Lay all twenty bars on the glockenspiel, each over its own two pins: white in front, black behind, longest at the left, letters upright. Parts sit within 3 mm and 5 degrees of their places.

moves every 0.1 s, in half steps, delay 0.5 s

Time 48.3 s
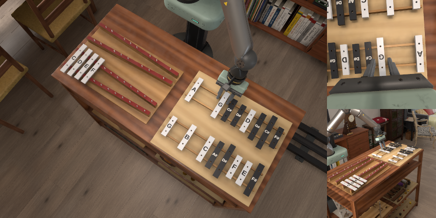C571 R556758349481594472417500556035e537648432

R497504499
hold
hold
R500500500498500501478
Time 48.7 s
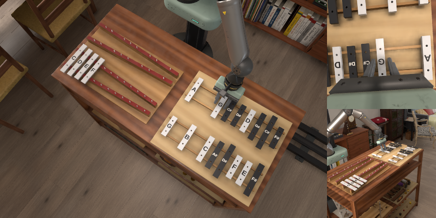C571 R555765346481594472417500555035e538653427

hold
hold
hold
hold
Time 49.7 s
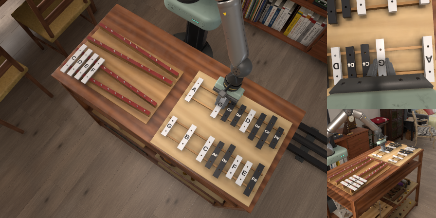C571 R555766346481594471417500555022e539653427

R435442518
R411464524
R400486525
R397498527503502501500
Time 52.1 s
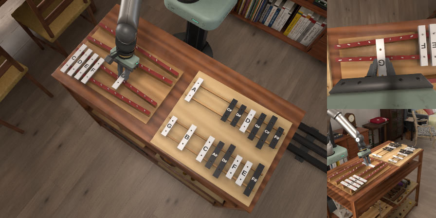C571 R449749374480594472418500557022e487639457

R484516504
R494510501
R498508501
R500506500
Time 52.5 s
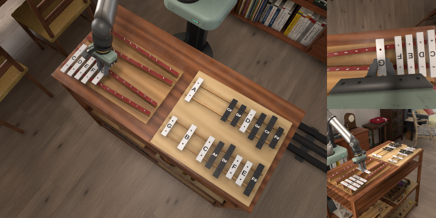C571 R428750380480594472418500557022e475644462

hold
hold
hold
R500502500
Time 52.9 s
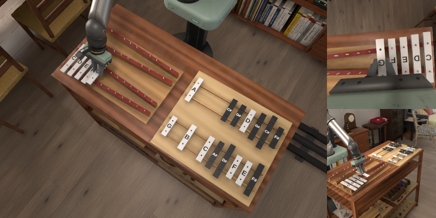C571 R423753381480594471418500557022e472646461

R500506500
R500508500
R500508500
R500508500501498497500
R500510500
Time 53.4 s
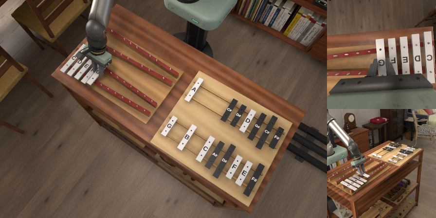C571 R423754381480594471418500557022e472646461

R500510500500500500500
R502510499
R500510500
R498510501
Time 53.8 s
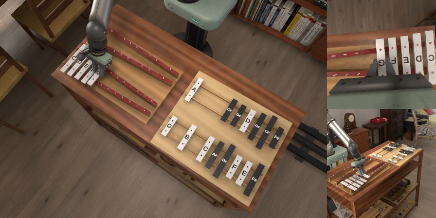C571 R423756381480594472417500556022e471647460

R500508500
hold
R500502500
hold
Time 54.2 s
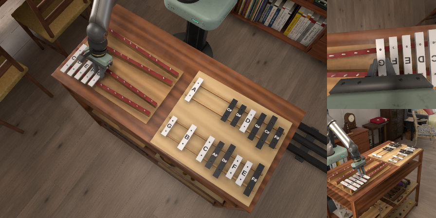C571 R423758381481594472417500556022e470648460

hold
R500500500500500500510
R500500500500500500507
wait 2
R500496500
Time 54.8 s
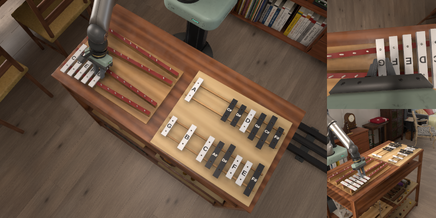C571 R423760381481594472417500556022e470649459

R500488500
R506472499
R518458495
R541458488500500500506
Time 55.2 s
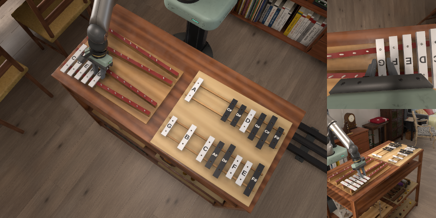C571 R423760381481594472417500556029e470649459

R569470477
R591482471
R602492467
R605498468
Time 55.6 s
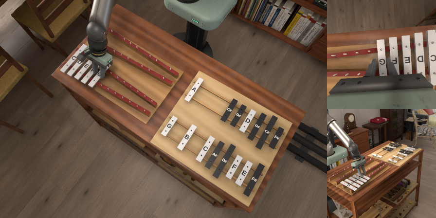C571 R424755381481594472417500556029e471647460

R605500468
R605500468
R605500468
R606500465e547496478
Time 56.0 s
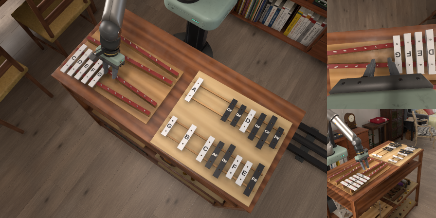C571 R440750375481594471417500556035e480642459

R607500467e544500477
R605500468
R605500468
R604500466
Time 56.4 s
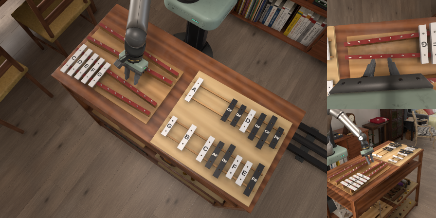C571 R463750368481594471417500556035e493638453

R606502465
R605500468
R605500468
R607500467
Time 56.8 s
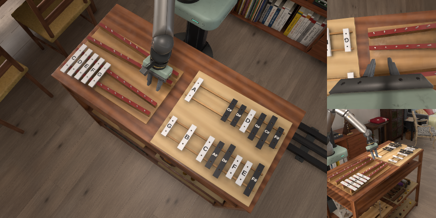C571 R487749361481594471417500556035e504638448

R604500466
R604500466
R605500468
R607500467e540528468
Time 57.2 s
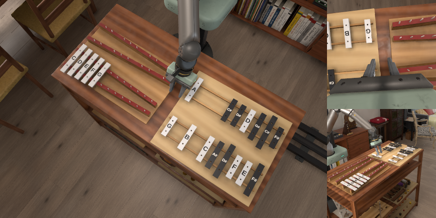C571 R510749353481594471417500556035e515639443

R607500467
R604502466
R605500468500498500500
R604500466
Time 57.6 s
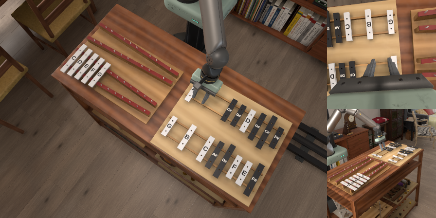C571 R533749346481594472417500556035e525643436

R604500466
R604502466
R604504466
R592512468
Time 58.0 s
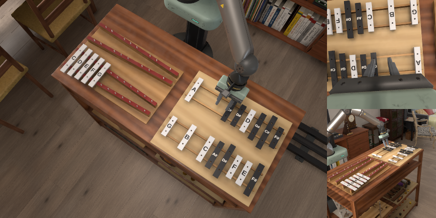C571 R557749339481594472417500556035e535650429

R570520470
R544524477
R521522484
R507514492
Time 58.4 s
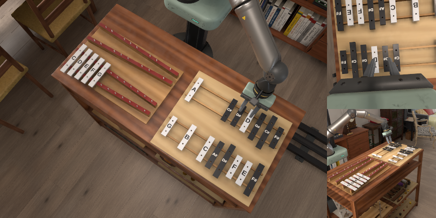C571 R580750331481594472417500556035e548661422

R500508496
hold
R499502498
hold
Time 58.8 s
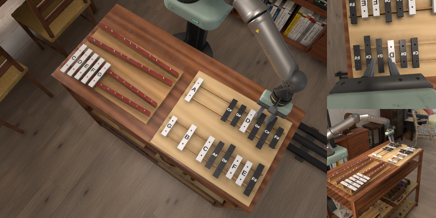C571 R593754325481594472417500556035e558676417

hold
hold
R499508498
R496516497
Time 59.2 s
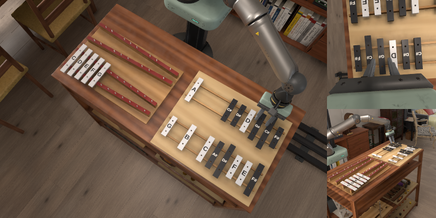C571 R593755325481594472417500556035e559678416

R494530492
R492538489
R494536489
R495526491
R497516495
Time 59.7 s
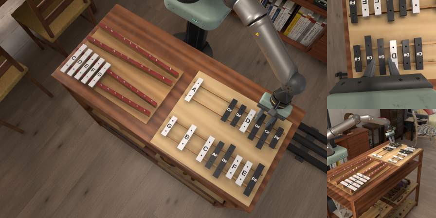C571 R593757324481594472417500556035e559679416

R496510497
hold
R500500500
R500500500500500500478
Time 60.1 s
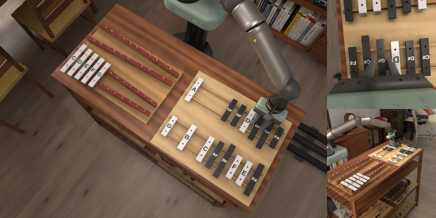C571 R592764322481594472417500556035e559683414

hold
R500500500
hold
hold
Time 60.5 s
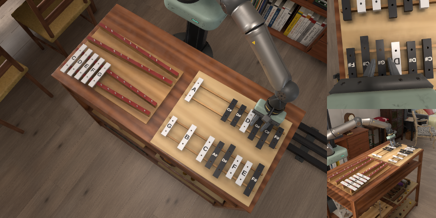C571 R591766322481594472417500556035e559685413

hold
R500490500
R500478500
R496458502
R489444508
R466436522
R443442537e450414529
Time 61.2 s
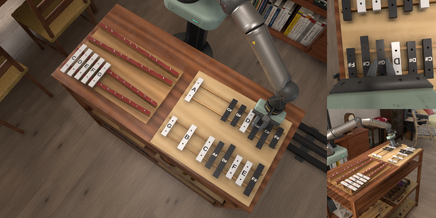C571 R591766322481594472417500556022e559685413

R424462549e440410536
R416484555e442416540
R413496559
R411498558
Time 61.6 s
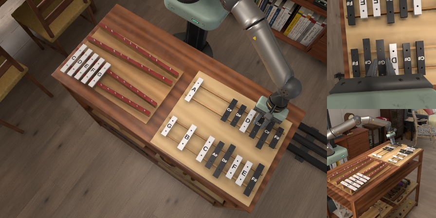C571 R590757322481594471417500556022e558679415

R411500558
R411500558
R411500558
R412498557
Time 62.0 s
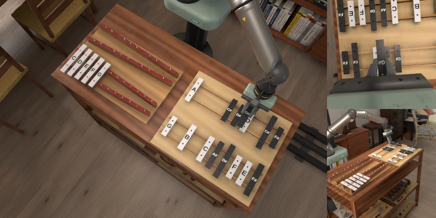C571 R575749332481594471417500555022e546660423

R412498557502502499500
R411500558
R411500558
R412500557
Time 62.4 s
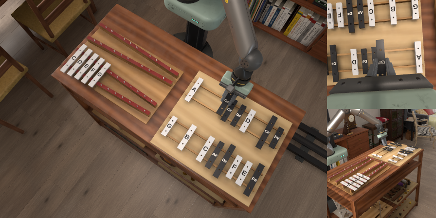C571 R555749345481594471417500555022e536647433

R412500557
R411500558
R411498558
R412500557
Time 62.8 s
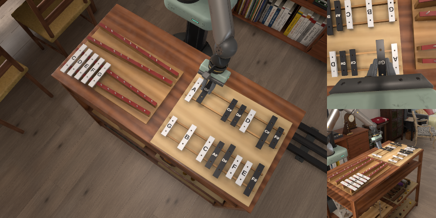C571 R536749358481594472417500556022e528638443

R412500557
R411500558
R411498558
R411500558
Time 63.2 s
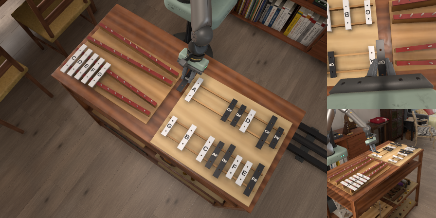C571 R516749371481594472417500556022e521632453

R411500558
R411500558501502502500
R412500557
R412500557
